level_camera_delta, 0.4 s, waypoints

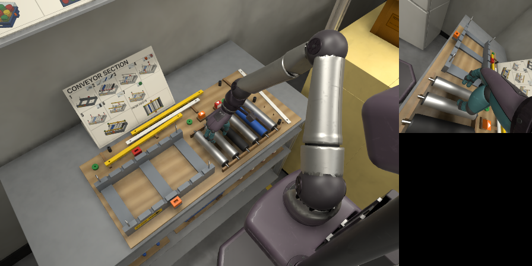R 68 1001 653, 7 100 4, -86 8 -50, 41, tips 15 20 124, 23 76 125, 6 77 125, -10 40 65, -21 39 59. Base. Camera 1130, -1 83 56, 100 1 0

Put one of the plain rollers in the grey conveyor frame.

R468538495501484500504t500497501i500500500m500499500r500500500l500500500 B500500500
